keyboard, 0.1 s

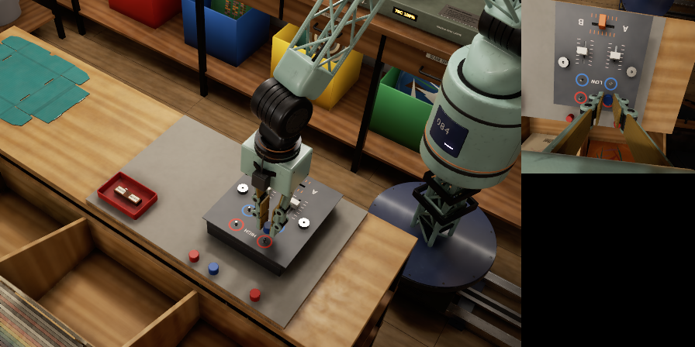R 57 1031 766, -2 100 -2, 82 1 -57, 22. Base. Camera 1154, 3 75 66, 100 -4 0

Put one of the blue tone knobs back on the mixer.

> d6 f3 w7 x22
